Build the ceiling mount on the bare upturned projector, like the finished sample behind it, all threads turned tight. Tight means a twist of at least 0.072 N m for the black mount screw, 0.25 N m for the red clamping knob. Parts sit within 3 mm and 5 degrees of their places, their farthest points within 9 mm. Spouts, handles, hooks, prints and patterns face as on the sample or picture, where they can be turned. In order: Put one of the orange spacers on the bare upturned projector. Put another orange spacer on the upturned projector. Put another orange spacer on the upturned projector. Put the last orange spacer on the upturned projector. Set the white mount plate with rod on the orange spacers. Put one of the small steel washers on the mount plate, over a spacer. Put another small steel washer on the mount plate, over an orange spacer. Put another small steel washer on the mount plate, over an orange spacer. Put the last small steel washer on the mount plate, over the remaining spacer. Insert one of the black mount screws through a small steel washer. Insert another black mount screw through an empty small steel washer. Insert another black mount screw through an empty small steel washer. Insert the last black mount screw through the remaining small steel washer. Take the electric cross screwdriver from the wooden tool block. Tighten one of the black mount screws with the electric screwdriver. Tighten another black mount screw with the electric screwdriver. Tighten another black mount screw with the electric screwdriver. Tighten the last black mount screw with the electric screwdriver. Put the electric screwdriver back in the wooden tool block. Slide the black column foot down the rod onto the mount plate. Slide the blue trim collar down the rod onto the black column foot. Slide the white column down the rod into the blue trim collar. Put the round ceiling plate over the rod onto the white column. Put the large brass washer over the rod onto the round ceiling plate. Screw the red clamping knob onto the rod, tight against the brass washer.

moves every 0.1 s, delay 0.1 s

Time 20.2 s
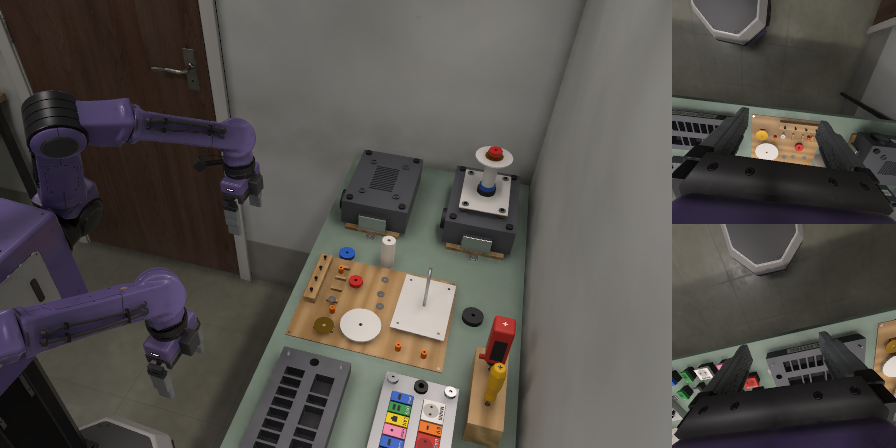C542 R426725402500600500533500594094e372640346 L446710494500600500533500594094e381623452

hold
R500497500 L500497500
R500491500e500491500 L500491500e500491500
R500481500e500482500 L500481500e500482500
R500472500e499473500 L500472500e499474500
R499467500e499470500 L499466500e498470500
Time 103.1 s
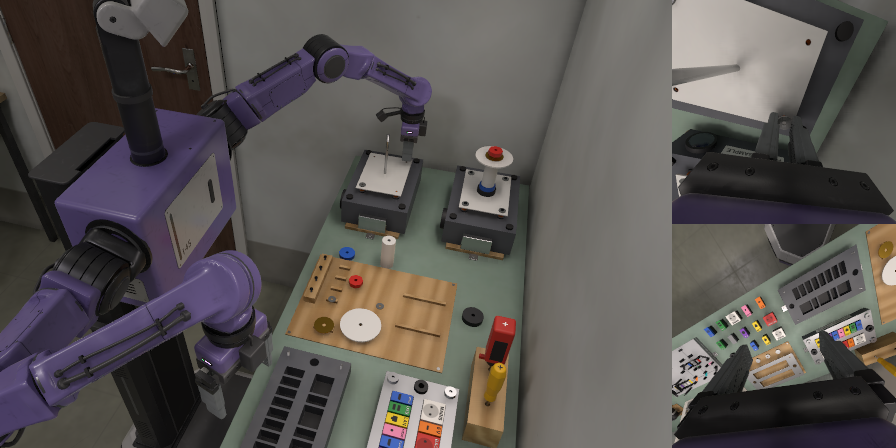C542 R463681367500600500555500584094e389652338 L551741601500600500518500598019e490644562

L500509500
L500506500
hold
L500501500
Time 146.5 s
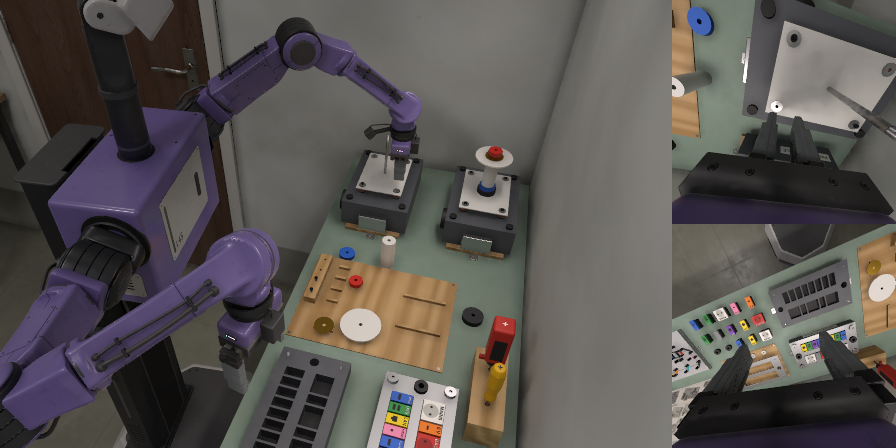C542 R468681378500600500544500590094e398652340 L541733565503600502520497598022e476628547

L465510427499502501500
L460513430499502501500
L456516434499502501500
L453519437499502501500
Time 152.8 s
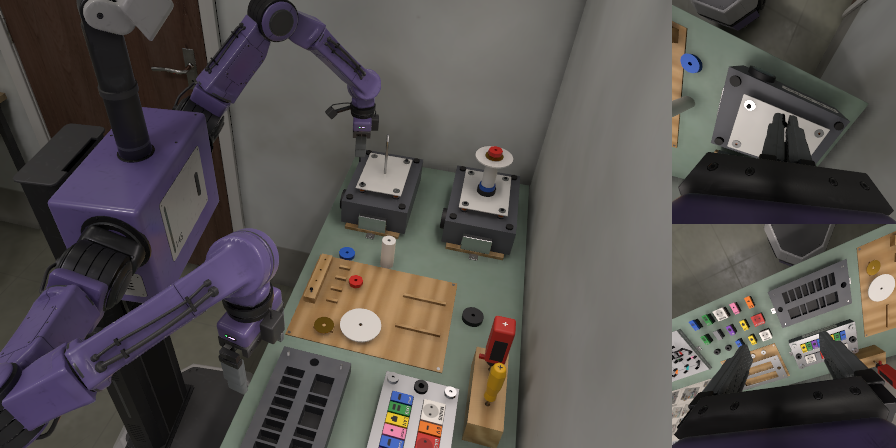C542 R468681378500600500544500590094e398652340 L516728590499600499503501600008e462618559

L527512549
L519519533501497499500
L510518518
hold
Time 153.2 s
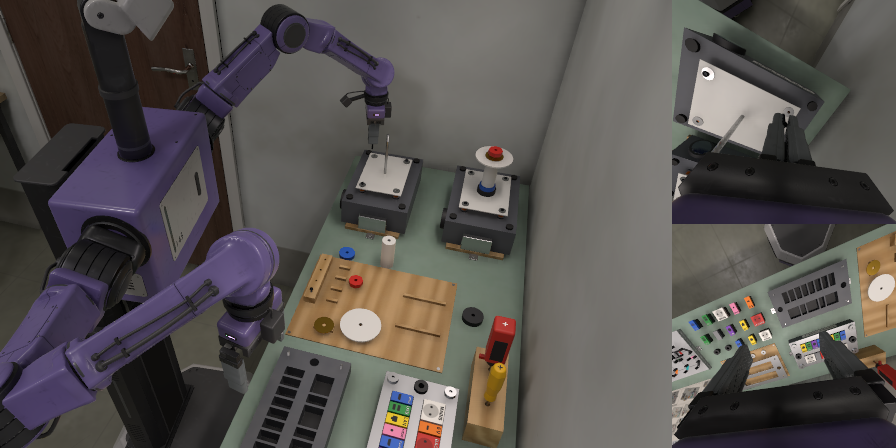C542 R468681378500600500544500590094e398652340 L526730607500600500498500600008e468629567

hold
hold
hold
hold
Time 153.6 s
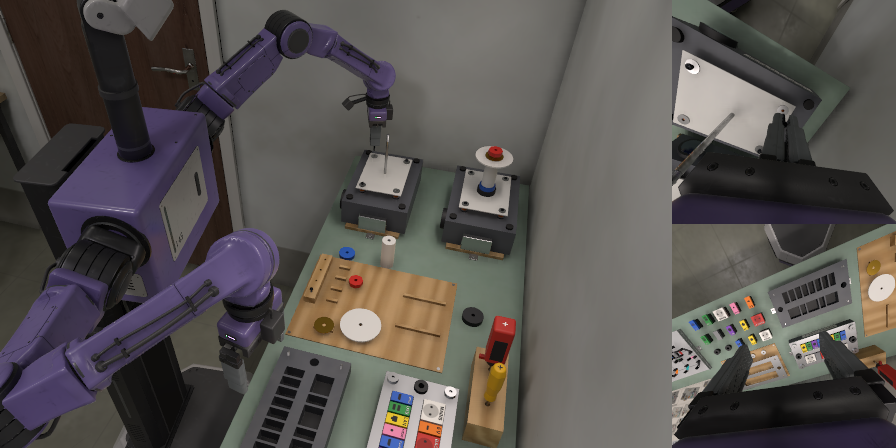C542 R468681378500600500544500590094e398652340 L527733608500600500497500600008e469632568

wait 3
L501506499502500501500
L502512499503500501500
L502514500
L501513500
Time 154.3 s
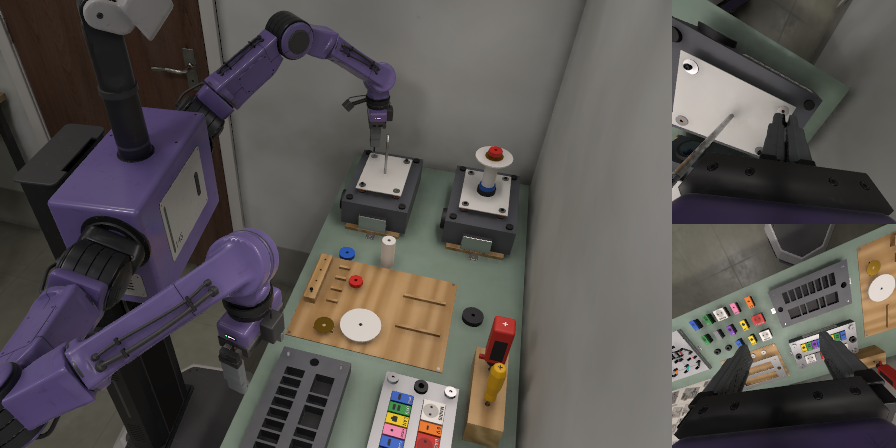C542 R468681378500600500544500590094e398652340 L527734608500600501497499600008e470633568

L500509500501500500500
L499508500
L500507500
L500507500
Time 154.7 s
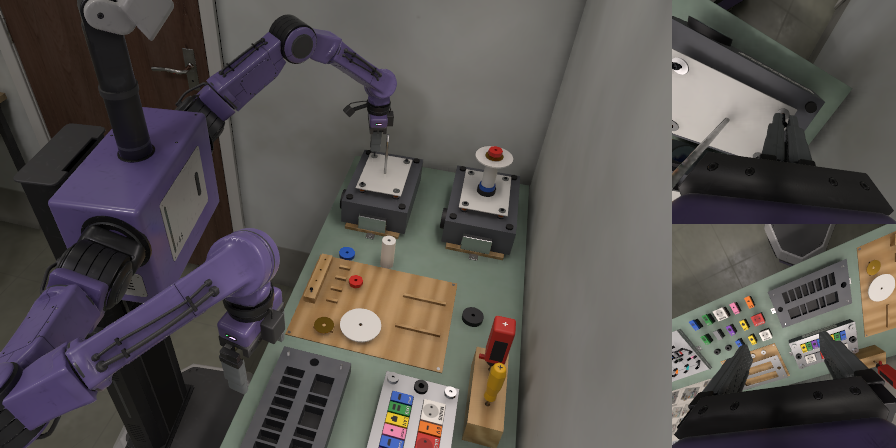C542 R468681378500600500544500590094e398652340 L527738608499600503497497600008e471634567

hold
hold
hold
hold
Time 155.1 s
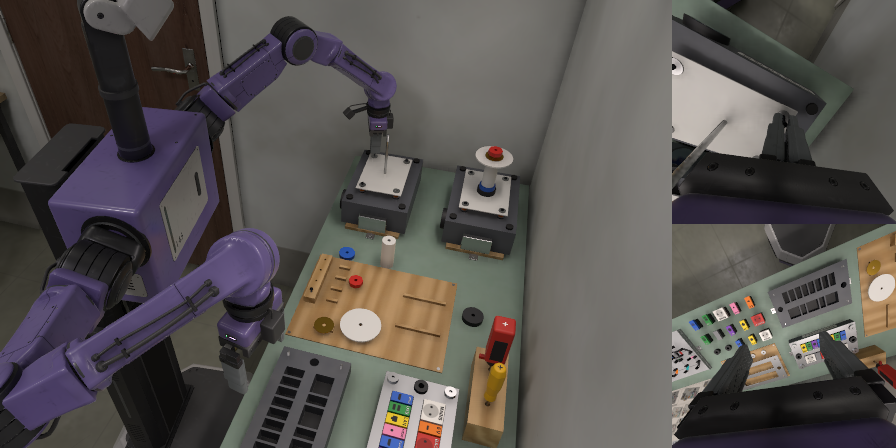C542 R468681378500600500544500590094e398652340 L527740608499600503497497600008e472635567

L500505500
L500509500
L500512500
L500511500
hold
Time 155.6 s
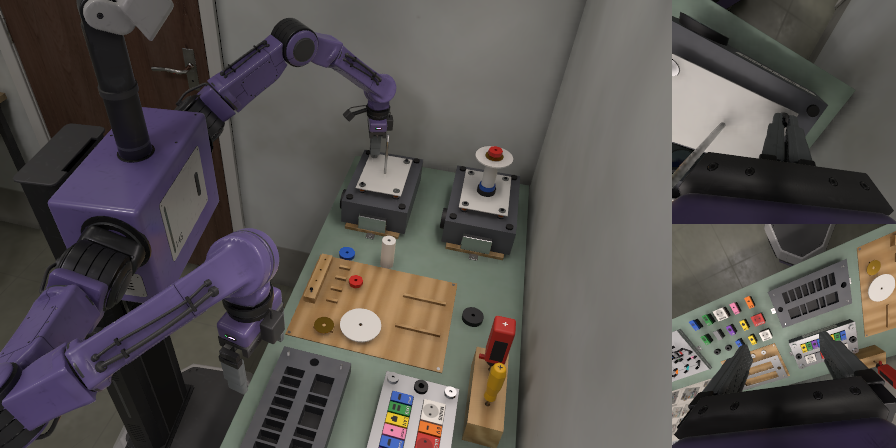C542 R468681378500600500544500590094e398652340 L527742608499600503498497600008e472637568

L500504500
hold
hold
hold
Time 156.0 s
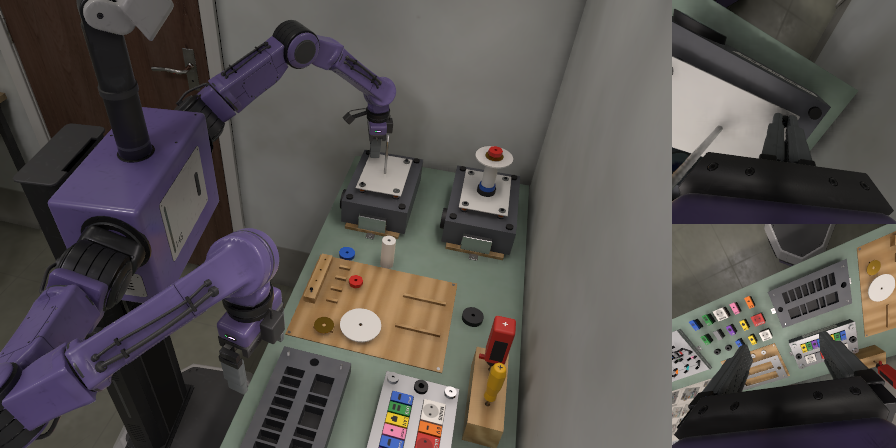C542 R468681378500600500544500590094e398652340 L527743608499600503498497600008e473638568

L500500501500500500511
hold
hold
hold
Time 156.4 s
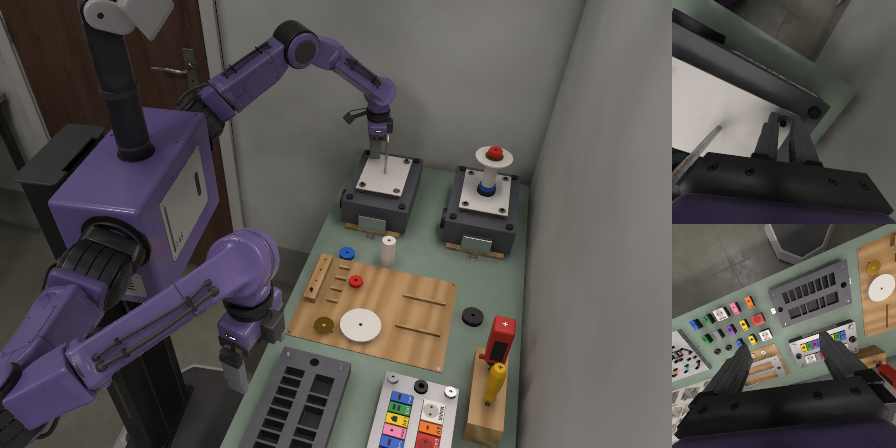C542 R468681378500600500544500590094e398652340 L527744608499600503498497600019e473638568

L500494499
L500483499
L499467498500501500500
L496450496500502500500
L487444488500503500500
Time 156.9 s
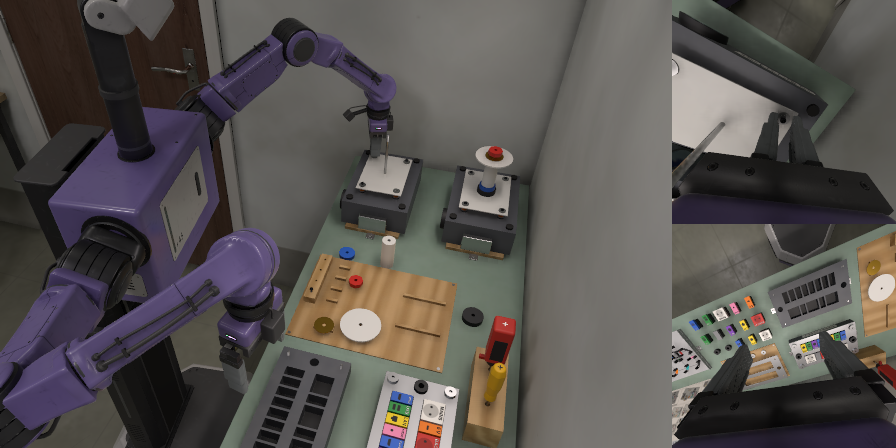C542 R468681378500600500544500590094e398652340 L527740608499600503498497600019e472635568

L475450478500504500500
L465467465499504500500
L460489453499504501500
L465502455499504501500
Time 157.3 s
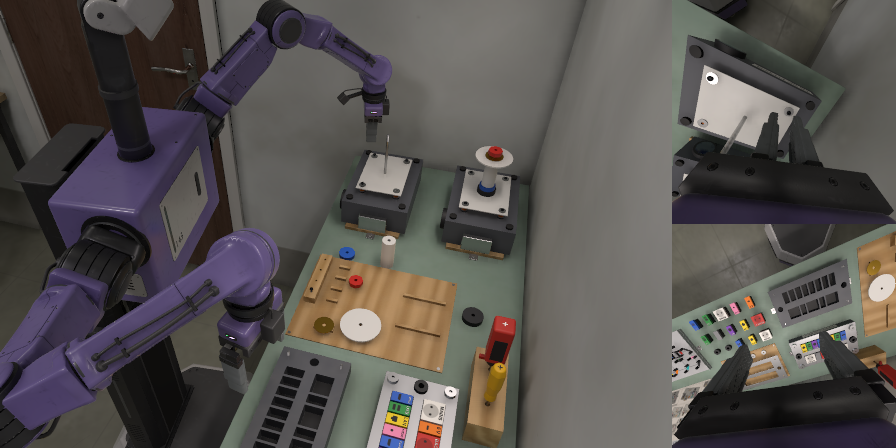C542 R468681378500600500544500590094e398652340 L522725603500600503501497600019e464622563

L476507467e484483494
Le484493510
L495503493500500500503e483499522
L493506486500501500500e485499516
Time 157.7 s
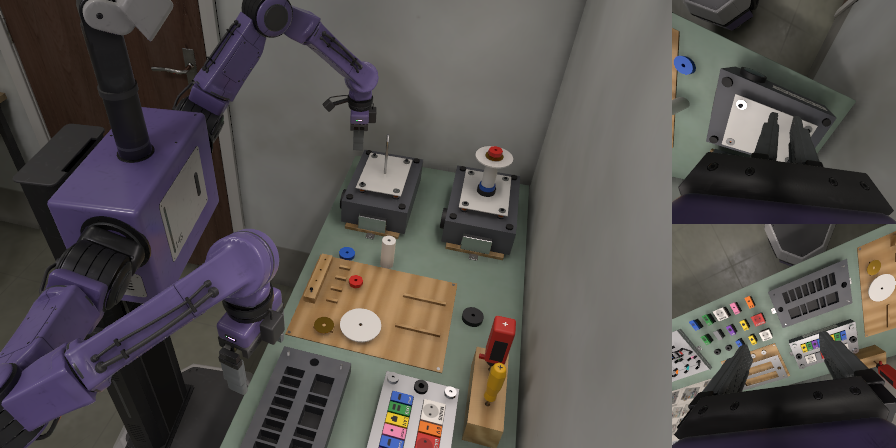C542 R468681377500600500544500590094e398652340 L513725592500600503504497600019e458615560

L487510468500502500500e489494502
L481516448499504500500e495489486
L478519435499505500500e500488476
L477520430499505500500e504489471
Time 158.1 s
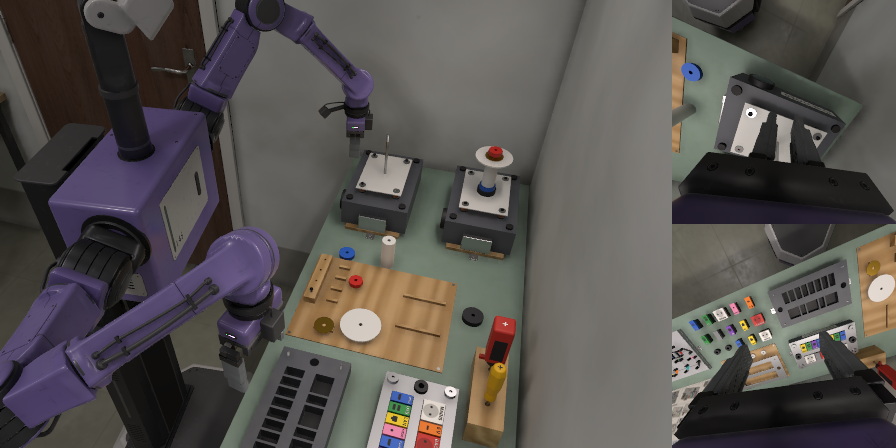C542 R468681378500600500544500590094e398652340 L510728585500600502506498600022e454614562

L477521430499505500500e507491469
L478522430499505500500e509494467
L479522430499505500500e512497465
L479522429499505501500e513499463
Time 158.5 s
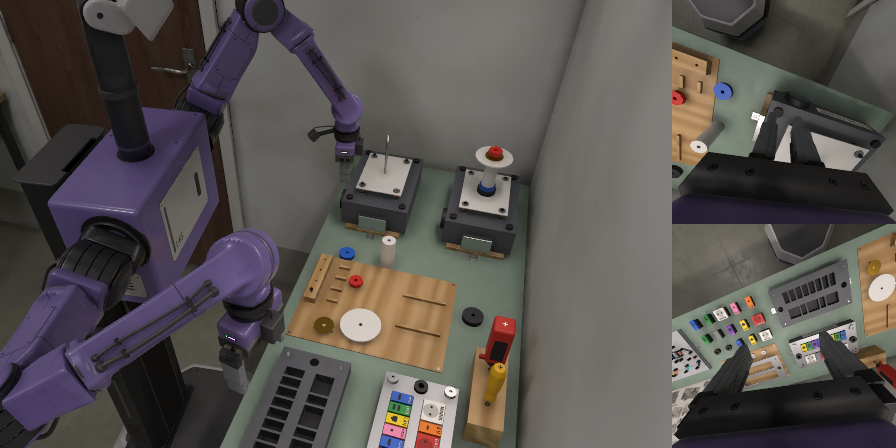C542 R468681378500600500544500590094e398652340 L503734563500600502511498599022e456610552

L480522428499505500500
L480522428499505500500
L480522428499505500500
L480522429499505500500
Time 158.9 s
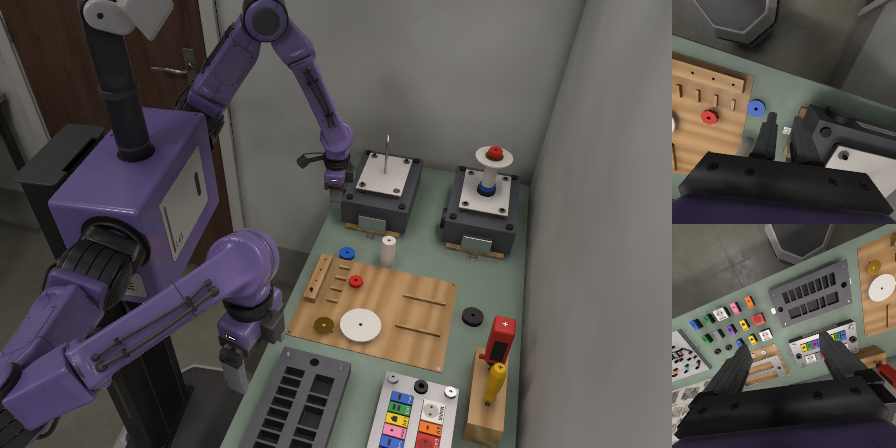C542 R468681378500600500544500590094e398652340 L497741542500600502516498599022e460610540

L480522428499505500500
L480522428499505500500
L480522428499505500500
L480522428498504501500
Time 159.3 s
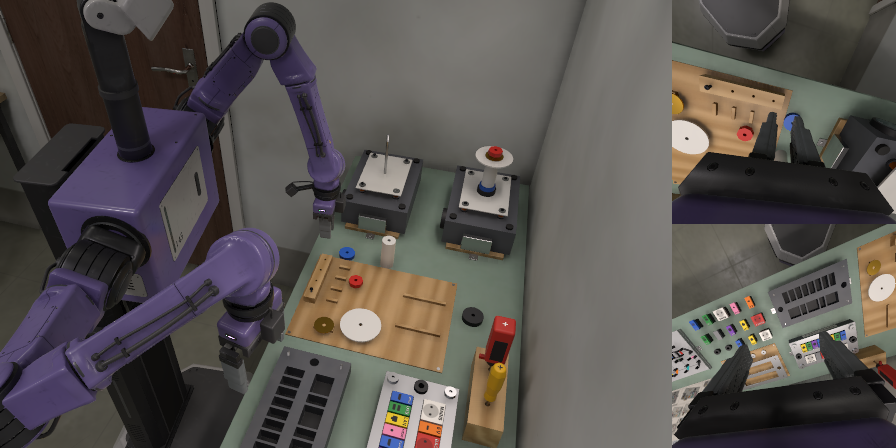C542 R468681378500600500544500590094e398652340 L491747520500600502522498598022e464613524

L481521429498504501500
L483519436
L486516446499503500500
L490511462e498511476
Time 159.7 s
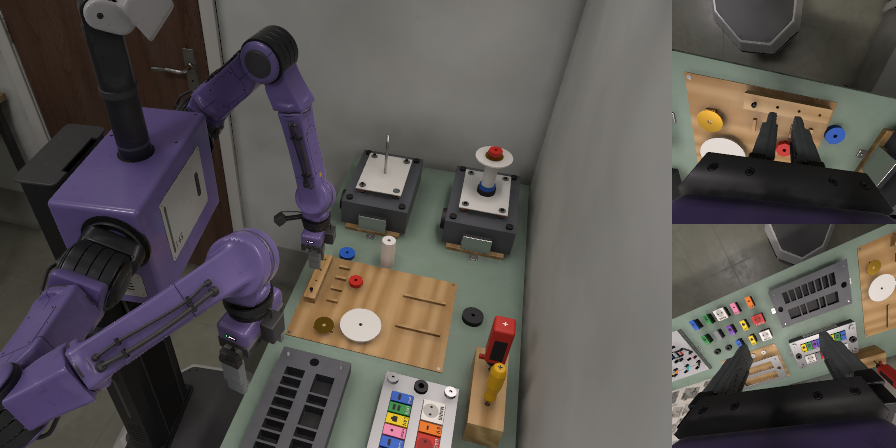C542 R468681378500600500544500590094e398652340 L485754499500600501526499597022e464618508

L494507478e500507489
L498503490e502503498
Le501501500
hold
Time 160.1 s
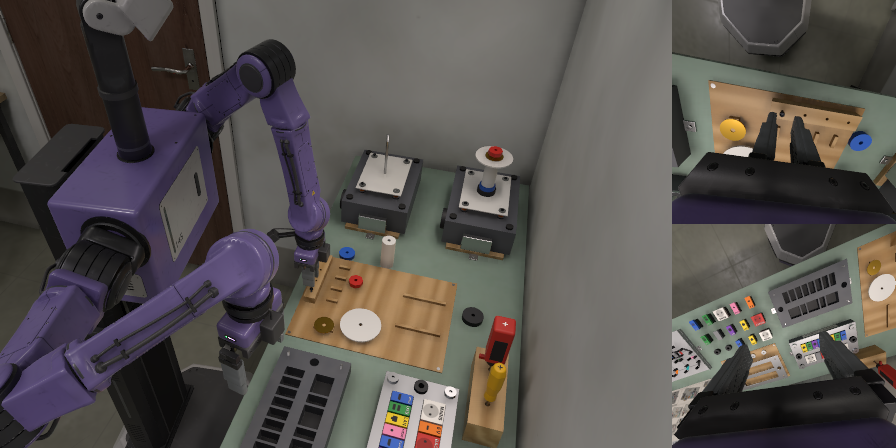C542 R468681378500600500544500590094e398652340 L483757490500600501527499596022e463621502

hold
hold
hold
hold
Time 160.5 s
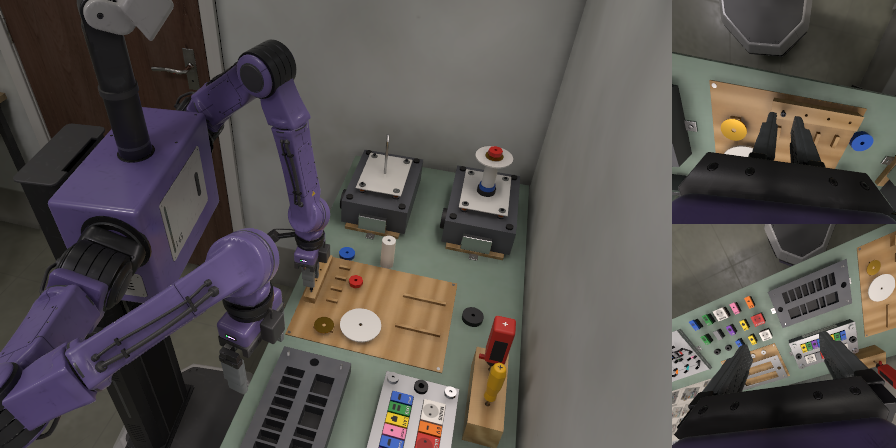C542 R468681378500600500544500590094e398652340 L483757490500600500527500596022e464621502

L500501500
L500510499
L500520499
L500524499
L500522499
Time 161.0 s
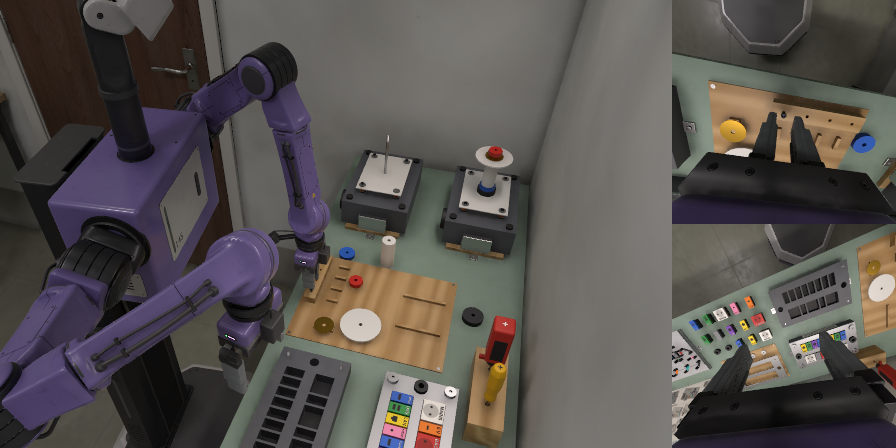C542 R468681378500600500544500590094e398652340 L483759489500600500527500596022e465623501

L500515500
hold
hold
hold
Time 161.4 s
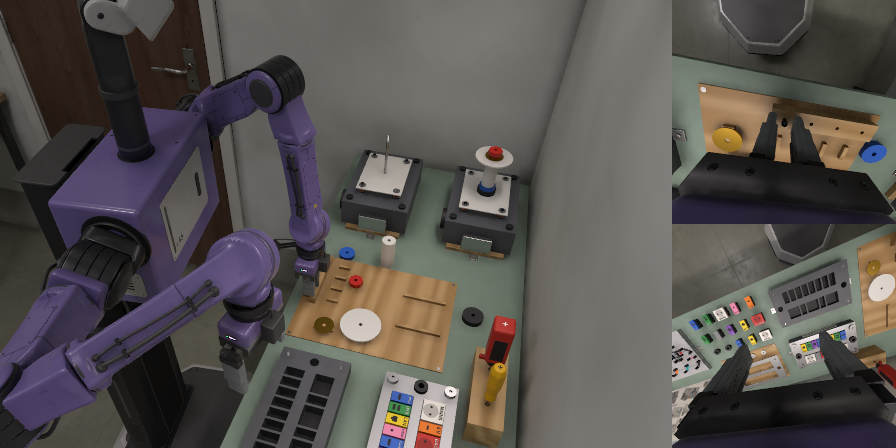C542 R468681378500600500544500590094e398652340 L483765489500600500527500596022e468628499

L500500500
L500500500500500500478
hold
hold
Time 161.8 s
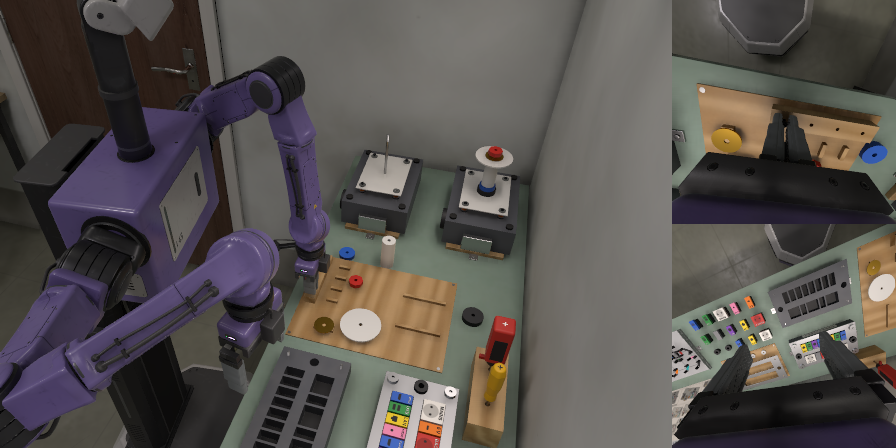C542 R468681378500600500544500590094e398652340 L483765489500600500527500596008e468628499

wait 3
L500490500
L501480501
L505472507
L511470515
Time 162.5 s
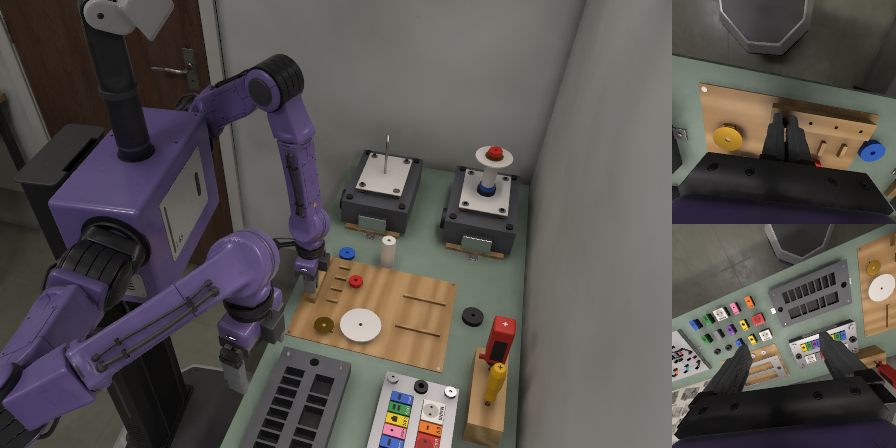C542 R468681378500600500544500590094e398652340 L483763489500600500527500596008e467626500

L521471529500501500500e500478540
L531473542e505482550
L538475551500502500500e508486556
L541477556500502500500e506489555
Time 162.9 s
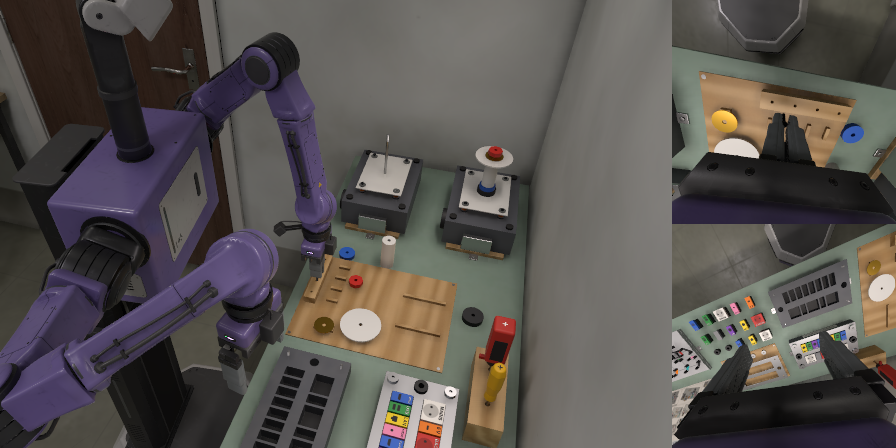C542 R468681378500600500544500590094e398652340 L488754496500600500528500596008e466619510

L542478557500502500500
L542479557500502500500
L542479557501502500500
L543480558501502500500
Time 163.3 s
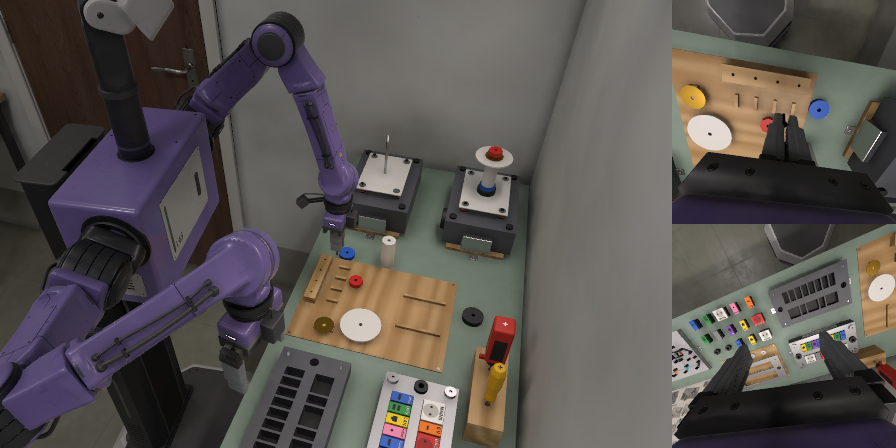C542 R468681378500600500544500590094e398652340 L501747512500600499530501595008e468616527

L543480559501503500500
L543480559
L542480558500503500500
L542480558
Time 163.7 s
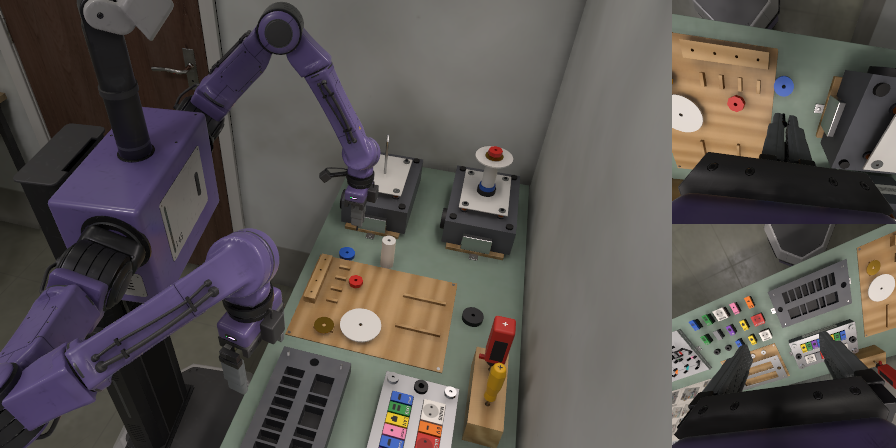C542 R468681378500600500544500590094e398652340 L514741530500600500533500594008e468617541

L542481558501502500500
L543482559501502500500
L543485558
L541488556500502500500
